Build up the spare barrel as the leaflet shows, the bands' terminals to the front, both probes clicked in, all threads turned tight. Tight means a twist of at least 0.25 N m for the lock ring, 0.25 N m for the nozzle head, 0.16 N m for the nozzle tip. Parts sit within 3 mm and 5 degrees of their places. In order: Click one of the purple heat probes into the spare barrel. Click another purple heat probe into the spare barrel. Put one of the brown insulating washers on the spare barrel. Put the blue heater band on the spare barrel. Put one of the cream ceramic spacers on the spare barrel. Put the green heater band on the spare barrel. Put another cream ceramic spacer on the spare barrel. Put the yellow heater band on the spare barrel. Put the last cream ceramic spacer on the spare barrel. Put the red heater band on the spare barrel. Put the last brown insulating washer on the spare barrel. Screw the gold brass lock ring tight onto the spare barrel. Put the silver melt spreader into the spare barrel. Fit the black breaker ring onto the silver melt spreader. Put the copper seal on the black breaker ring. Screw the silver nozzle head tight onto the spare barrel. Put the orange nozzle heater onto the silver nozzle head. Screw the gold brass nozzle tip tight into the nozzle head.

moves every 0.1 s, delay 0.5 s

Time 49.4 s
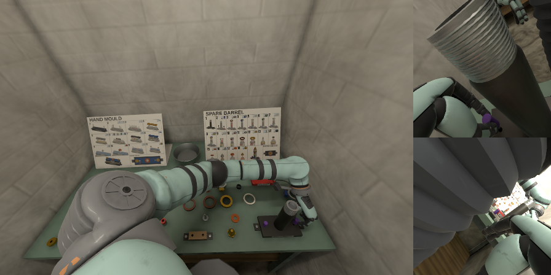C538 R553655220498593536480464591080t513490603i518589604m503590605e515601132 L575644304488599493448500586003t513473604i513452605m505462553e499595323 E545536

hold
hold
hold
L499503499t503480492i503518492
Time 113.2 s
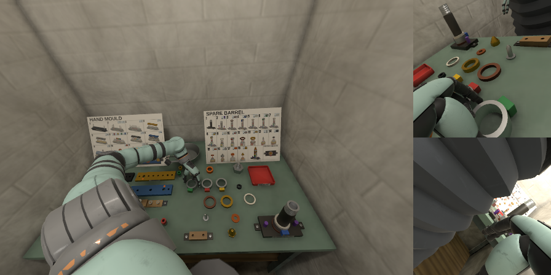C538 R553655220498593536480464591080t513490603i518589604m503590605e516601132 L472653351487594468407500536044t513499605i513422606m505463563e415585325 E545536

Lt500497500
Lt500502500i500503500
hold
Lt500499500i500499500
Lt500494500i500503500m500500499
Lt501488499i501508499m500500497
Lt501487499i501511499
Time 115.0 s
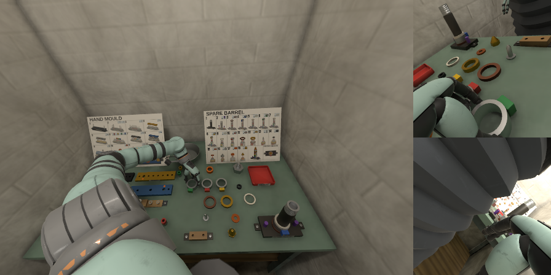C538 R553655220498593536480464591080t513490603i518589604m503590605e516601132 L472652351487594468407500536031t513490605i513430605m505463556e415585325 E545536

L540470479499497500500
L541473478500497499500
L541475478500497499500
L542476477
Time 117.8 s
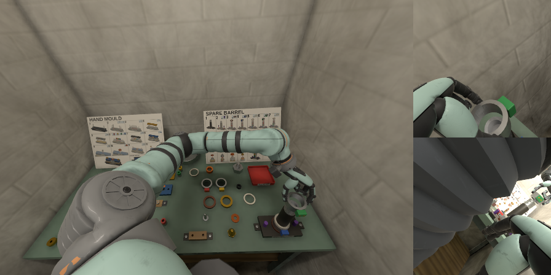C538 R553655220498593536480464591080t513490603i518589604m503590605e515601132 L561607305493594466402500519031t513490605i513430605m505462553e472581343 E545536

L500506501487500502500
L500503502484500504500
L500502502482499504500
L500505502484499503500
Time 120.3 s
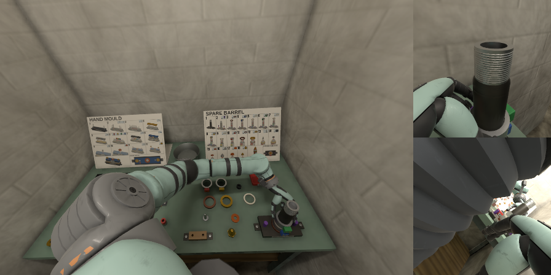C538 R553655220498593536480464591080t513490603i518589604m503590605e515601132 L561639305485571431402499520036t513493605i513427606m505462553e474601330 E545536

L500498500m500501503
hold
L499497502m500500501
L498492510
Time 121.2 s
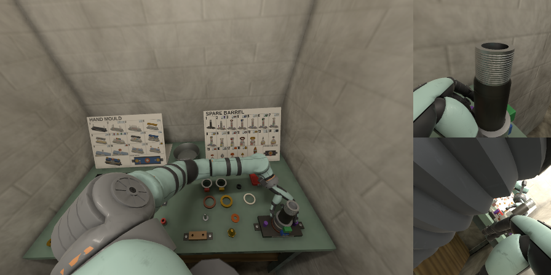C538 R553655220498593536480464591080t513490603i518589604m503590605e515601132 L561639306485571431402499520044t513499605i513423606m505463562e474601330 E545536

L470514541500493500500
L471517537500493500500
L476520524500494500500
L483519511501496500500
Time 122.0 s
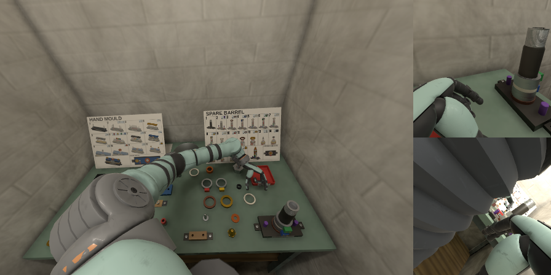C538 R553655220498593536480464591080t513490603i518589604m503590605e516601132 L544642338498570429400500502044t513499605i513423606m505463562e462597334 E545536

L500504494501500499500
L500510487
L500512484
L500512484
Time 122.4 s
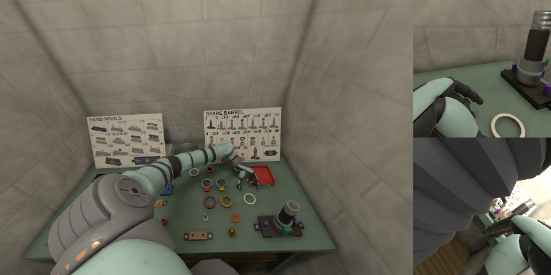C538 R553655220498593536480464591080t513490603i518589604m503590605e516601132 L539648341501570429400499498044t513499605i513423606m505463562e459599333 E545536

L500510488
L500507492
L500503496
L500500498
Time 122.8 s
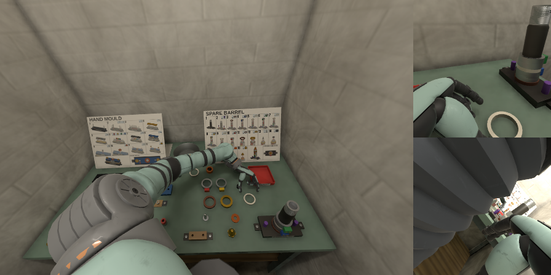C538 R553655220498593536480464591080t513490603i518589604m503590605e516601132 L539650339501571430400500498044t513499605i513423606m505463562e458601332 E545536

Lt499498500i500503500
Lt499492500i500508500m500500498
Lt499487500i500513500m500500497
Lt500482499i501518499
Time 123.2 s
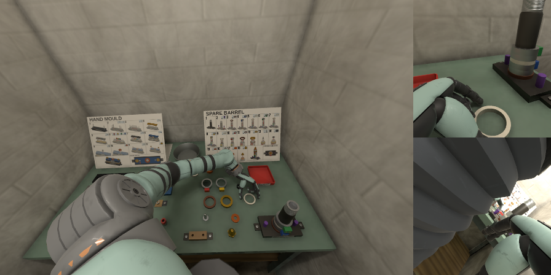C538 R553655220498593536480464591080t513490603i518589604m503590605e516601132 L540655334501571430400500498044t513500605i513423606m505463562e457604329 E545536

Lt500482498i501518498m500500497
Lt500483497i501517497
Lt499483497i500518497m500500497
Lt499482497
Li501518497m500500497
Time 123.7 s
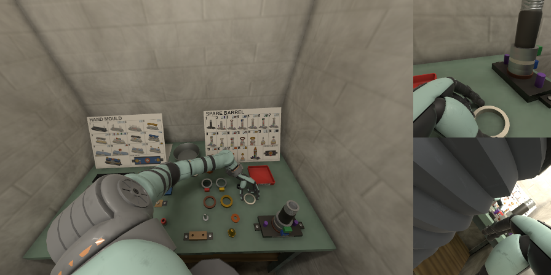C538 R553655220498593536480464591080t513490603i518589604m503590605e516601132 L540655333501571430400500498034t514493605i514430606m505463560e457604329 E545536

L499497500
L500487500
L501474499t501482498m500500498
L502461496
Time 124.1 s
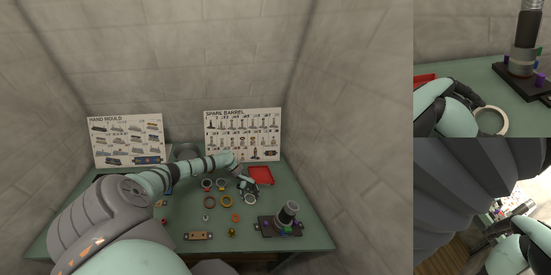C538 R553655220498593536480464591080t513490603i518589604m503590605e516601132 L540655333502571430400500498030t514490604i513432605m505463557e457604329 E545536

L504452493
L508450489
L511451485
L514453481
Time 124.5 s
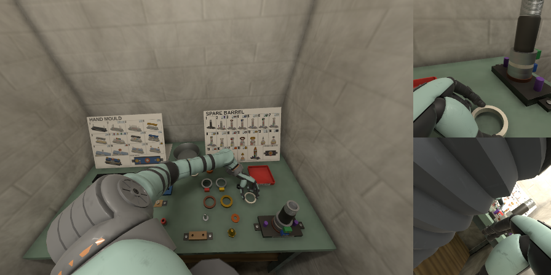C538 R553655220498593536480464591080t513490603i518589604m503590605e516601132 L540652333501571430400500498030t513490604i513432605m505463555e456603329 E545536

L517456478499500500500
L519459474
L521463471
L524469467
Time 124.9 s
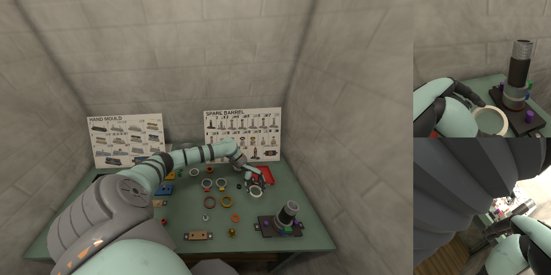C538 R553655220498593536480464591080t513490603i518589604m503590605e516601132 L543632329501571430400500498030t513490605i513432605m505463553e452596335 E545536

L525477466
L521492473
L514506482
L506507491
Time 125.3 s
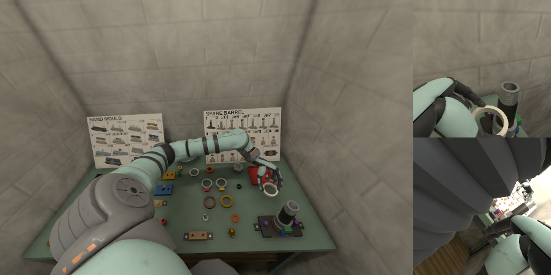C538 R553655220498593536480464591080t513490603i518589604m503590605e516601132 L550613319501571430400500498030t513490605i513432605m505463553e454589339 E545536

L500502497t503482497i501518497m500499499
hold
hold
hold
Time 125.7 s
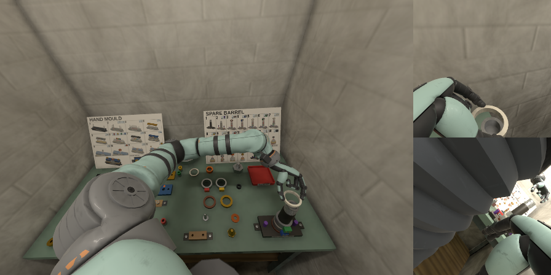C538 R553655220498593536480464591080t513490603i518589604m503590605e515601132 L560607307501571430400500498030t513490605i513432605m505463553e463587341 E545536

hold
Lt500482497
hold
L499498500
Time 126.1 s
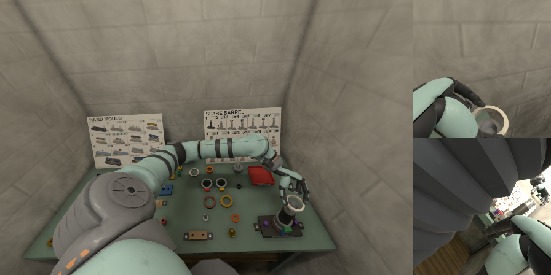C538 R553655220498593536480464591080t513490603i518589604m503590605e516601132 L561609305501571429400500498030t515490605i513432605m505462552e465589340 E545536

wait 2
L499507499500500499500t499482497
L499515499500500497500
L500520499
L499523499
L499526499
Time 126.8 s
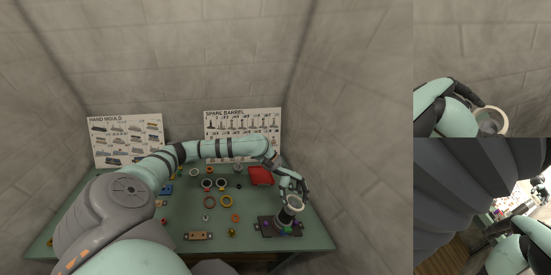C538 R553655220498593536480464591080t513490603i518589604m503590605e516601132 L561609305501571429400500498030t515490605i513432605m505462552e465589340 E545536

L500527499
L500529499
L499530499
L499524500
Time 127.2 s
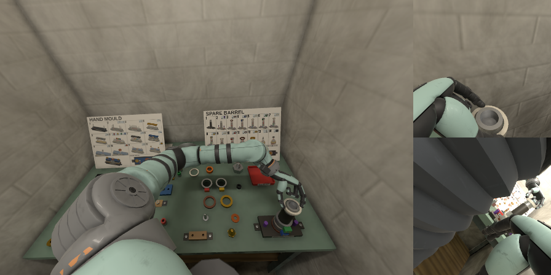C538 R553655220498593536480464591080t513490603i518589604m503590605e516601132 L561616305503571429400503498030t514490605i513432605m505462552e464593337 E545536

L499515500
L499506499
L500500499501500500500
hold
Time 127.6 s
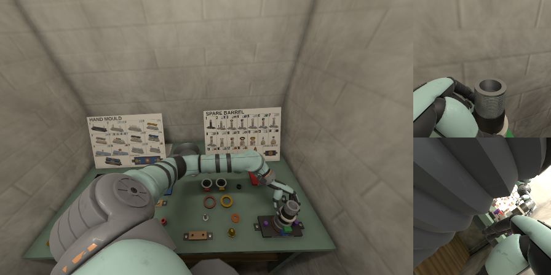C538 R553655220498593536480464591080t513490603i518589604m503590605e515601132 L561629305503570429400502498030t514490605i513432605m505462552e464599333 E545536

hold
Lt500491499i501509499
L500499500t500501500i500501500
Li500499500
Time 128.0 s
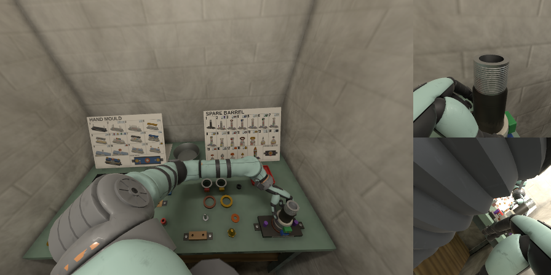C538 R553655220498593536480464591080t513490603i518589604m503590605e516601132 L561635305503571429400502498030t514490605i513432605m505462552e464602330 E545536

Lt500501500i500498500
Lt500501500i500498500
Lt500502500i500497500
Lt499507500i500493500m500501504
Lt499506500i500494500m500502506
Lt499504500m500501507
Lt499501500i500499500m500500505
Lm500500504
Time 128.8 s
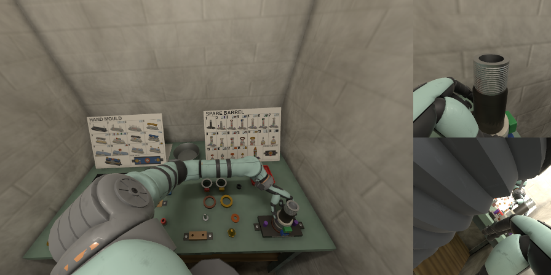C538 R553655220498593536480464591080t513490603i518589604m503590605e516601132 L561636305503571430400502498034t514492605i513430605m505462552e464602330 E545536

Lm500500503
L499498500
hold
L497495505
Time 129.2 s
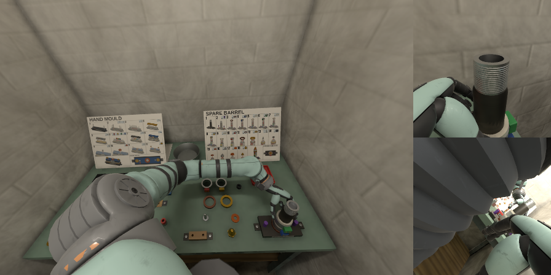C538 R553655220498593536480464591080t513490603i518589604m503590605e516601132 L561636305503571430400502498042t514498605i513424605m505464558e464602330 E545536

L494489514500499500500
L485488524500495500500
L473492533500490500500
L464497537500488501500
L460500537499487501500
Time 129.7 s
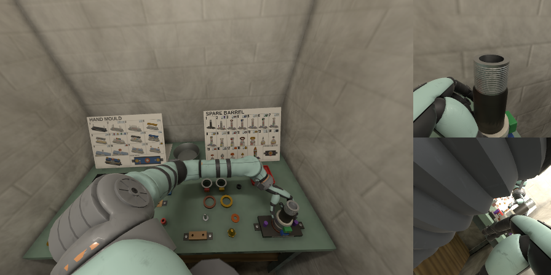C538 R553655220498593536480464591080t513490603i518589604m503590605e516601132 L561635305503571430400502498042t513498605i513423605m505464562e464602331 E545536

L460503535499487500500
L460505534500487500500
L460506534500487501500
L460506533500487501500
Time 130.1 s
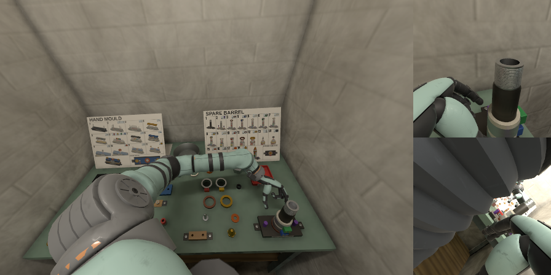C538 R553655220498593536480464591080t513490603i518589604m503590605e515601132 L554632315509571430401502490042t513498605i513423605m505464562e455599333 E545536

L460507532500487501500
L459509532500487501500
L459511531500487500500
L460513530500487500500
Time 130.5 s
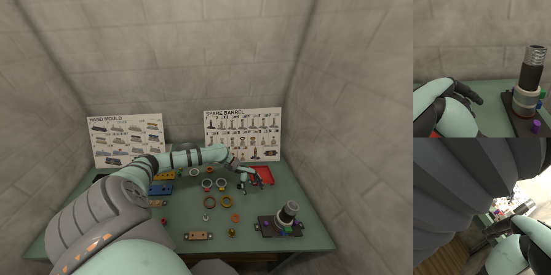C538 R553655220498593536480464591080t513490603i518589604m503590605e516601132 L537633332522571433405502470042t513498605i513423605m505464562e437596331 E545536

L466515525499488501500
L476516517499490501500
L486513509500494500500
hold
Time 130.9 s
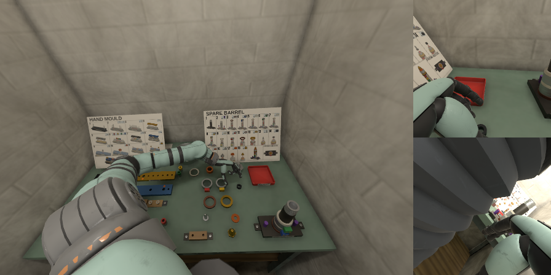C538 R553655220498593536480464591080t513490603i518589604m503590605e516601132 L519637347535571439413501451042t513498605i513423605m505464562e422592326 E545536

hold
L501499499
hold
L503502497500499501500
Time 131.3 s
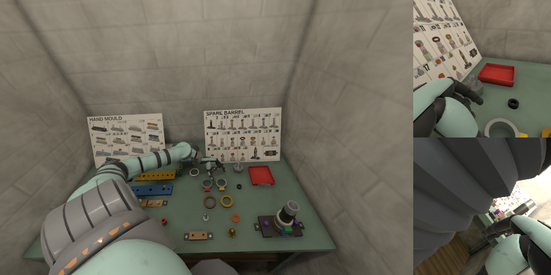C538 R553655220498593536480464591080t513490603i518589604m503590605e516601132 L505644358545571445423500436042t513498605i513423605m505464562e416593321 E545536

L507507493
L510511489
L511513487
L510512489
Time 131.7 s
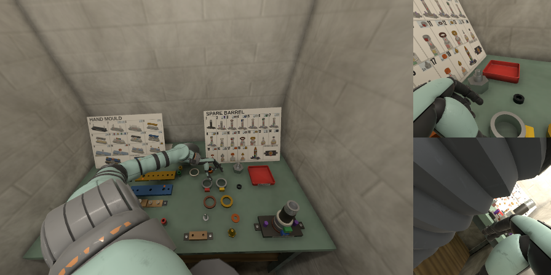C538 R553655220498593536480464591080t513490603i518589604m503590605e516601132 L503645359546571446424500435042t513498605i513423605m505464562e415594320 E545536

L507509492
L504504495
hold
hold
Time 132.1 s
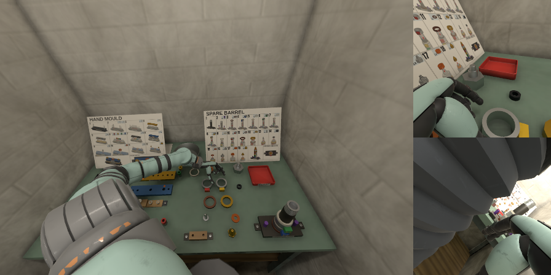C538 R553655220498593536480464591080t513490603i518589604m503590605e516601132 L506650355546571447425499434042t513498605i513423605m505464562e416596319 E545536

hold
Lt500496500i500505500
hold
Li500505500
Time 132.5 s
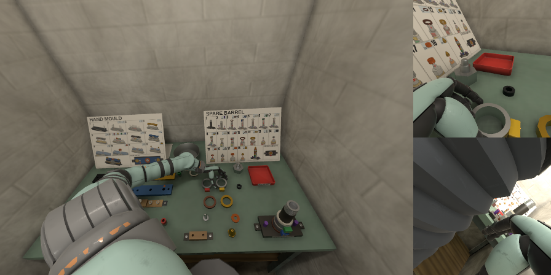C538 R553655220498593536480464591080t513490603i518589604m503590605e516601132 L509653353546571447425500434042t513498605i513423605m505464562e418599318 E545536

Lt500497500i500505500
Lt500497500i500505500
Lt500497500i500505500
hold
Lt500489500i501512499m500500498
Lt501480498i502520497m500500497
Lt501477497i502523496
Lt501476496i502524495m500500497
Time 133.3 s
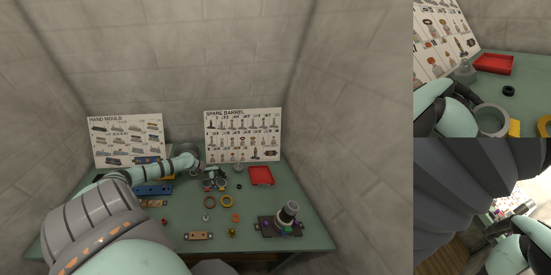C538 R553655220498593536480464591080t513490603i518589604m503590605e516601132 L508653353546571447425499434033t513493605i512431605m505464562e418599318 E545536

Lt501476496m500500497
hold
Li503524495m500500497
hold
L501492500
L501479499m500500498
L504466496
L510455491
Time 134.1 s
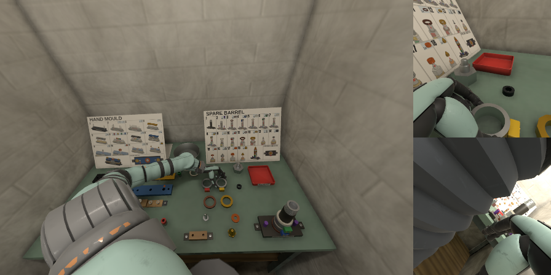C538 R553655220498593536480464591080t513490603i518589604m503590605e516601132 L508653353546571447425500434031t512491605i512433605m505464557e418599318 E545536

L516452486m500499499
L522454480
L527458476
L530462474
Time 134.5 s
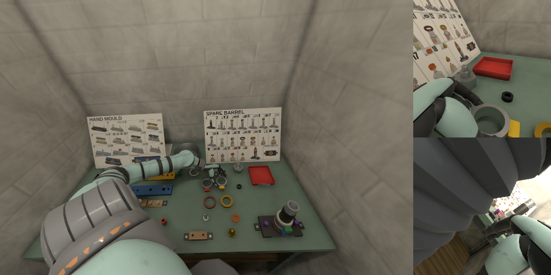C538 R553655220498593536480464591080t513490603i518589604m503590605e516601132 L509648352546571447425499434031t512491605i512433605m505463554e416596318 E545536

L532466471
L533469469e518501512
L535472468
L536474467
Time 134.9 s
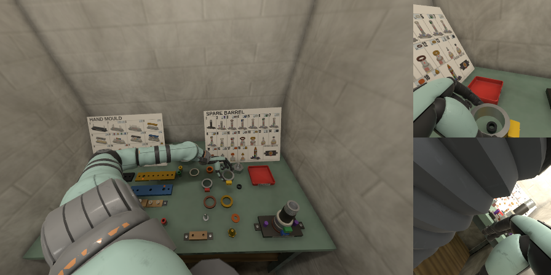C538 R553655220498593536480464591080t513490603i518589604m503590605e516601132 L517628345546571447425499434031t512491605i512433605m505463553e413583325 E545536

L537477467
L538481466
L538485465
L539489464
